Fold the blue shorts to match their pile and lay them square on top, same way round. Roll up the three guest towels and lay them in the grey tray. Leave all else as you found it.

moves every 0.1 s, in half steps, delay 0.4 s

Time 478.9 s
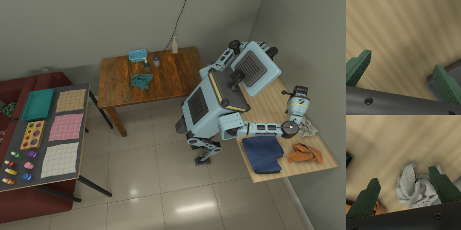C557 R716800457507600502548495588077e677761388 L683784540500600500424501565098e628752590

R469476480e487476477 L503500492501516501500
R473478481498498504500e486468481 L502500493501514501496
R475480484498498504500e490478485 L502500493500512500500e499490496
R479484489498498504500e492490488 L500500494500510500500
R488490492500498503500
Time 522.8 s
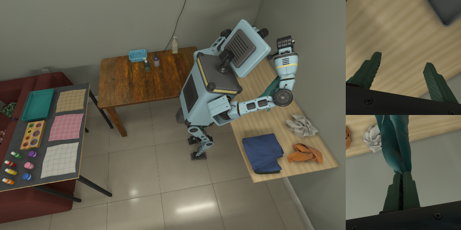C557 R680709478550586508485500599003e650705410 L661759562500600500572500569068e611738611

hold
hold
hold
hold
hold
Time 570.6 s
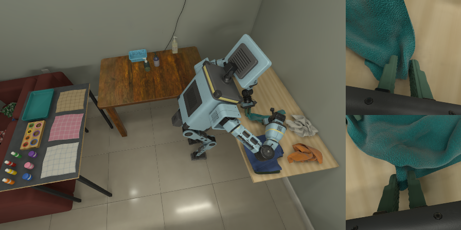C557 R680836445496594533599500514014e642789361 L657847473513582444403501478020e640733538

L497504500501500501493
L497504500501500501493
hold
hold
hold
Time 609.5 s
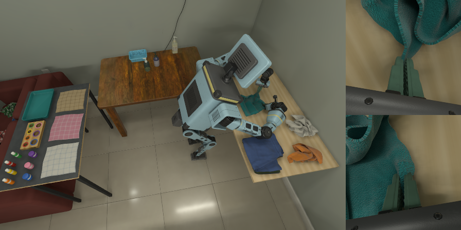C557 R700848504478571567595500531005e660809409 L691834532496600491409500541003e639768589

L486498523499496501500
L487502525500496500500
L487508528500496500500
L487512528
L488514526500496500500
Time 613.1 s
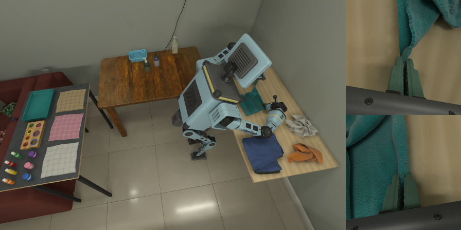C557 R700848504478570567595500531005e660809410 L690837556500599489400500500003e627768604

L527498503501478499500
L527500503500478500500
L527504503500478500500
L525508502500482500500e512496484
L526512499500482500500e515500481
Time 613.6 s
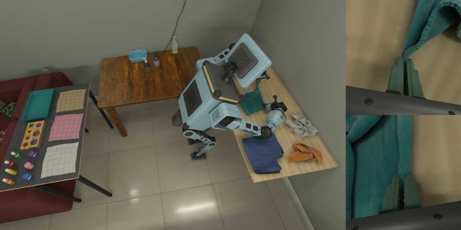C557 R700848504478571567595500531005e660809410 L697836556502599490402500479003e630768601

L526516499501482499500
L524520500501484499500
L521520500500486500500
L517518498500486500500
L513518499501490499500
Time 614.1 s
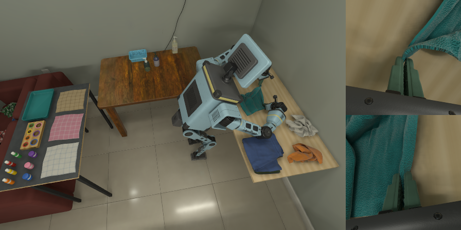C557 R700848504478570568595500531005e660809410 L704838556504599490408500461003e634769596

L510518499501494499500
L508518501500494500500
L506518500
L503512500500498500500
hold
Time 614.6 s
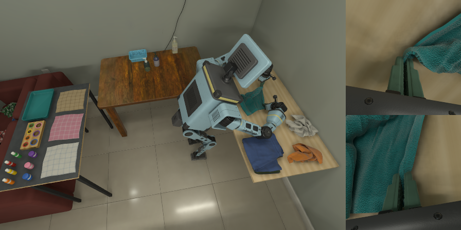C557 R700848504478571567595500531005e660809410 L709843556505599491414500449003e637772592

L501500499
hold
hold
hold
L500500500500500500540
L500500500500500500540
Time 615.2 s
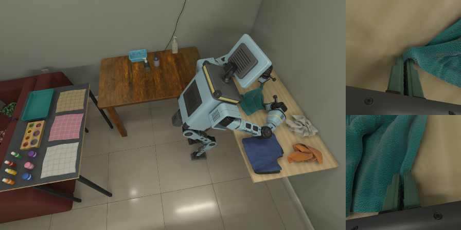C557 R700848504478571567595500531005e660809410 L710846556506599491415500447003e638774591

L501500501500500500536
hold
hold
hold
hold
hold
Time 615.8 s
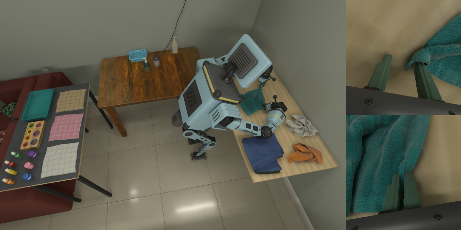C557 R700848504478571567595500531005e660809410 L710846556506599491415500447044e638774591

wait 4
L501492501497504500500
L501484504495508497503
L500478506493510495500
L500478506492512497500
L500482503492514497500
L500488500489514496500
L499490496487514498500
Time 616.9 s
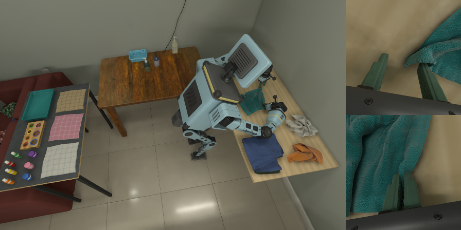C557 R700848504478570567595500531005e660809410 L710844556507599488413500450047e637773592

L499490496485516498503
L499490496483516496503
L498490494483516496500
L496492493485516498500
L496492493485516498500e497504505
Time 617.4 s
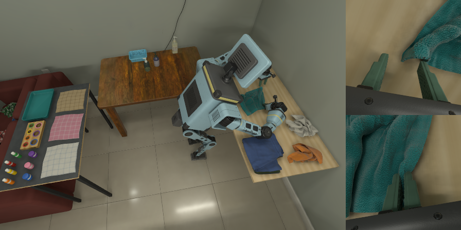C557 R700848504478571567595500531005e660809409 L710839556508597477407499462047e634774596

L496492493482516497500
L498492491482516497500
L496494490483516496500
L497494487486516496500
L495496488486516496500
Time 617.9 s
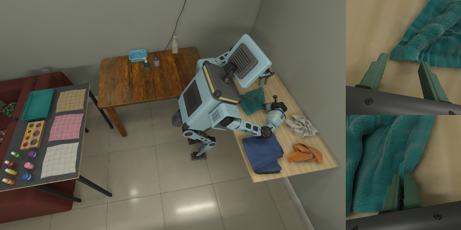C557 R700848504478570567595500531005e660810409 L708836554506591459402497479050e632777599

L494496487485514498500
L495498488486512499500
L497498487487512498500
L497498487490512498500
L498498489490508498500
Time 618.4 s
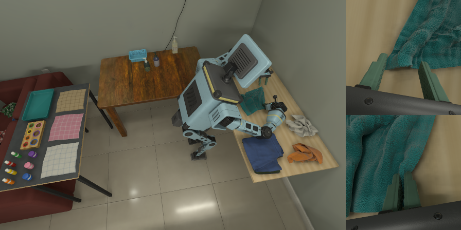C557 R700848504478571567595500531005e661810409 L707835551502585447400498493050e632780599

L499500493494504500500
hold
hold
hold
L503506495497502500500
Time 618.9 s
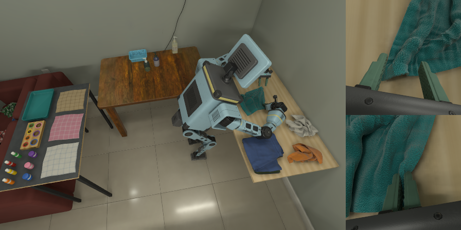C557 R700848504478571567595500531005e660810409 L706834548498579438400500503050e632783598

L505512490496502498503
L506518489494502500500
L508518488493502501503
L507522486493504501500
L506522489493504501500
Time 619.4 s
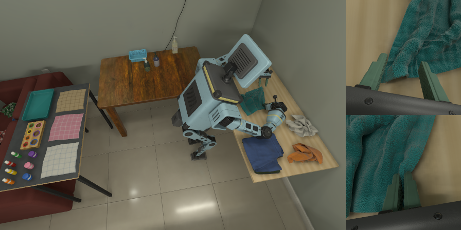C557 R700848504478571567595500531005e661810409 L706834547498578437400500504050e632783598

L503522492493502501500
L502522496494502500500
L501522499496502498500
L501522499497500500500
L503520500
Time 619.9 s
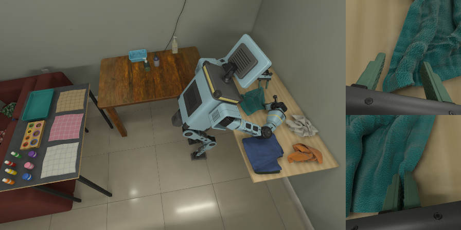C557 R700848504478571567595500531005e661810409 L708840544495573432400500507056e635788593

L501518499499500501500
hold
hold
L500500500
hold
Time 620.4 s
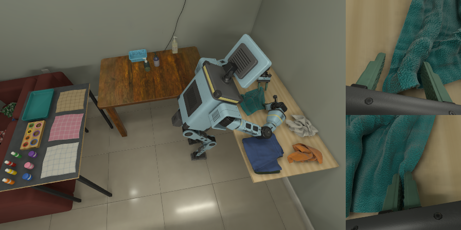C557 R700848504478571567595500531005e661810409 L708845544495571430400500507056e635792591

hold
L501502501
L501506501
L501506499
L501506499
L500506500
L500506500
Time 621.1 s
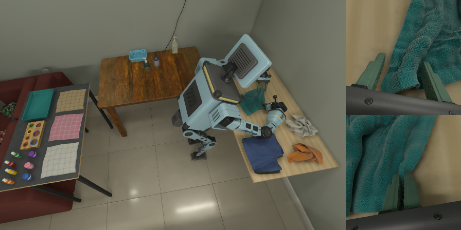C557 R700848504478571567595500531005e661810409 L708846544495571430400500507056e636793591

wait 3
L500508500
hold
L500506500500500500496
hold
L503506500501500499495
hold
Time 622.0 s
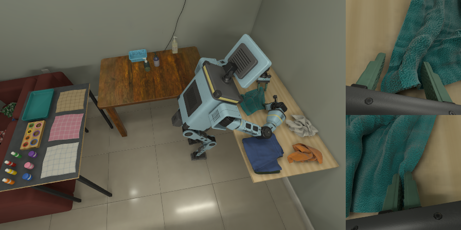C557 R700848504478571567595500531005e660810409 L708847544495571430400500507056e636793590

hold
hold
L500508500500500500494
hold
L501506501
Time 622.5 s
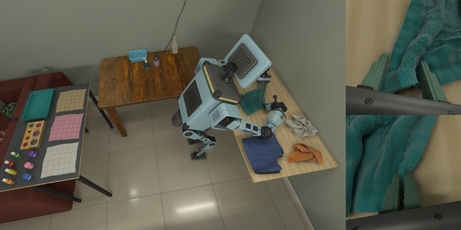C557 R700848504478571567595500531005e660810409 L708847544495571430400500508048e636793590

hold
L501506501501498499495
hold
hold
L501508501
L500508500500500500495
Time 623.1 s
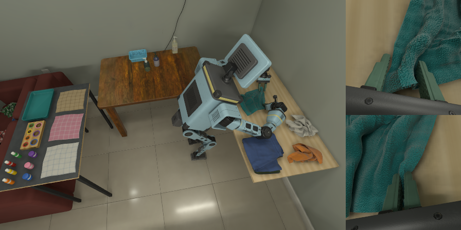C557 R700848504478571567595500531005e660810409 L708847544494571429400500508042e636793590

hold
L501506501
hold
L503508500501500499495
hold
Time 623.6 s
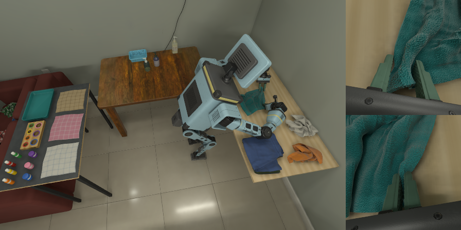C557 R700848504478571567595500531005e660810409 L708847544495571429400500507032e636793590

hold
L500506500
L500506500500500500495
hold
L501508501
hold
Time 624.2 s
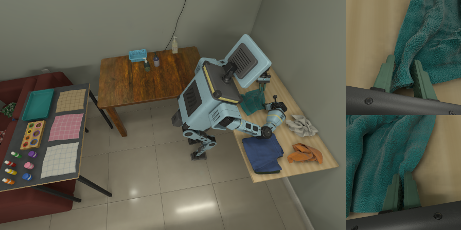C557 R700848504478571567595500531005e660810409 L708847543495571429400500507028e636793590

L501508501503500500494
hold
hold
hold
L501506501500500500491
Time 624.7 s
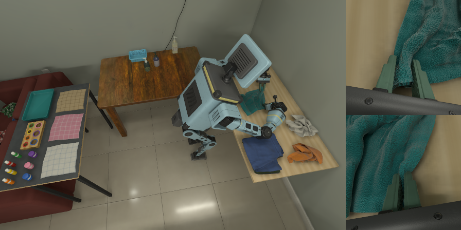C557 R700848504478571567595500531005e660810409 L708847544495571429400500508019e636794590

L501506501500500500491
L500508500500498500493
L500508500503498500493
L501508501503500500494
hold
hold
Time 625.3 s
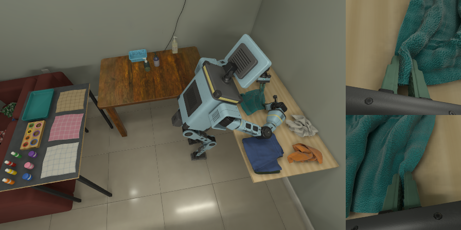C557 R700848504478571567595500531005e660810409 L708847544495570429400500508014e636794590

hold
hold
hold
hold
hold
hold
hold
hold
hold
L501506501
hold
L501508501
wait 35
R500498497 L499498501500498500500
R502488496 L497488500
R503478497500502500500 L496478498500498500500
R501472499 L496472498
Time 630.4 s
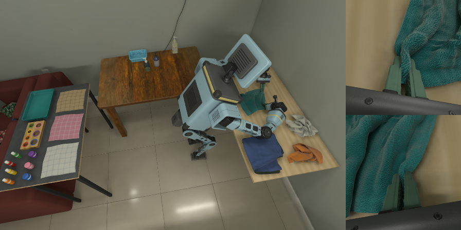C557 R700848504478571567595500531005e660810409 L708847543495571429400500507008e636793590

R501470499503502500490 L496472498499498501500
R501468499 L495472497499496501500
R500470497501502501500 L493472498
R500468497501504501500 L493470498497498500500
R500468494 L492468497497496500500
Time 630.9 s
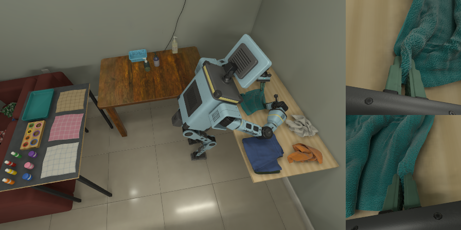C557 R700844504479571567595500530005e661808408 L707843543496571429400500506007e634792593

R500466494503504500500 L492466497497496500500
R500466494503504500500 L490466495497496500500
R499466496503504500500 L489468494497496500500e487482519
R498464494503504500500 L488466492497496500500
R499464493503504500500 L486464493497494500500
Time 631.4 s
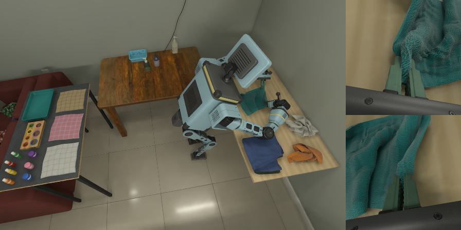C557 R701835503480570569596500528004e662805406 L705835542498569428400500503007e631789598

R498462491503504500500 L486462493496494501500
R496462493504504502500e502482485 L485462492496496501500
R495462491 L484462490497496500500
R495462491503504500500 L482462492496494498500
R495460491503504500500 L482462492496494498500
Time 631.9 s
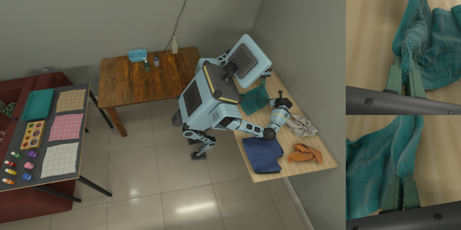C557 R700825501483568571597500524004e662802403 L702825541501568426400500498007e628785603

R494460490504504502500 L482460492497494500500
R494460490504504502500 L482460489496494501500
R492460488503506500500 L481460487496496501500
R492458488503506500500 L481460490497496500500
R492458488504504502500 L482458489497494500500
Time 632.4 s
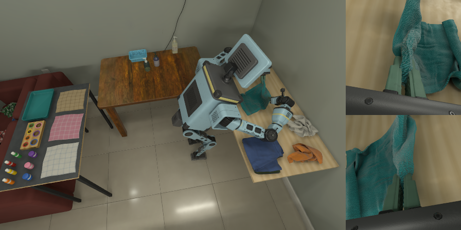C557 R699814499485566574598500520004e662798398 L698814538506565424400501493007e623781608

R492458488504504502500 L482458489496494501500e487478512
R492458488503504500500 L484458488494496500500
R491458490503502500500 L484458488
R489458488504502502500 L484458488497498500500
R488458487506500500500 L484458488494498500500
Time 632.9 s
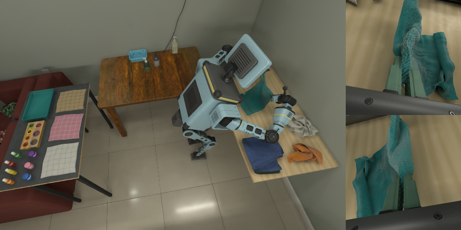C557 R697803496487563577599500516004e662795394 L692803535509563423401500488007e619778612

R487458485 L484458485494500500500
R484458485503500500500 L484460485
R483458483504500502500 L483458483496500498500
R483460483504500502500e496482480 L484458482
R484460485506500500500 L485460484496500501500
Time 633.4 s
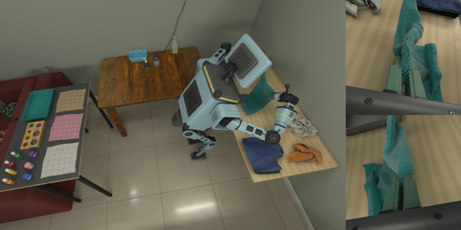C557 R694791492488560579599500514004e662791390 L688791532512560421401500486007e616773614

R484460485 L485460484494500500500e501482499
R484460485503500500500 L485460484e496478501
R482460486503500500500 L485460486497500500500
R484460485506500500500 L488460487496500498500
R485466486 L488466487494500500500
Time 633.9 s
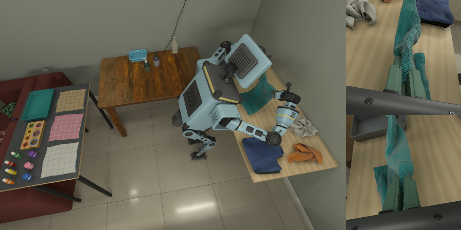C557 R690780488488557581599500514004e661787386 L683780527512557419401500486007e616770614

R487460488503500500500 L488460487
R488462489503500500500 L489462488497500500500
R489464491504502502500 L489462488497500500500
R491464492504502502500 L491464490497500500500
R491464492503500500500 L492464491497500500500
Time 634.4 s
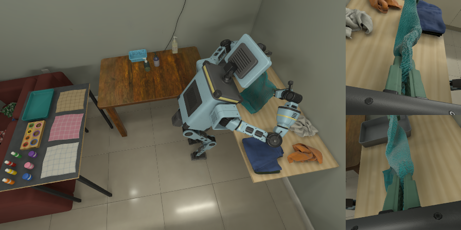C557 R685768483488554583599500515004e660782383 L679768523512553416401500486007e616765614

R493466493503500500500 L493466493496500498500
R493466493503500500500 L493466493496500498500
R493468493503500500500 L495468494497500500500
R493468495503500500500 L493468495497500500500
R495468497503500500500 L493468495497500500500
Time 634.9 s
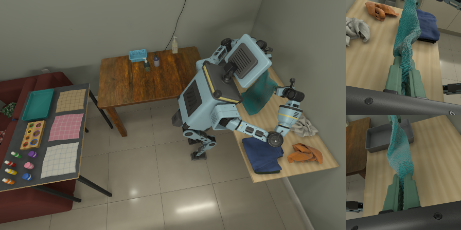C557 R683759481488552585599500514004e660779382 L677759520512552415401500486007e617762613

R495470497503500500500 L496468496497500500500e497480497
R496472496503500500500 L496472496497500500500e497480497
R496472496503500500500 L496472496497500500500e502488496
R495472497 L496472496
R496478498503502500500 L497478497
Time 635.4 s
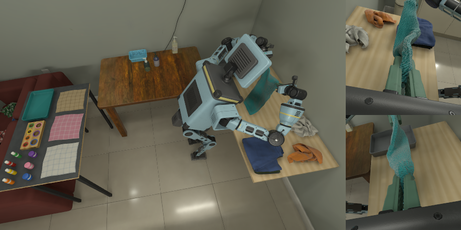C557 R681750479487550586599500514004e660775382 L675750519512549414401500486007e617759612

R499488499 L499486499497500500500
R501496499500500500500
hold
R500500500
hold
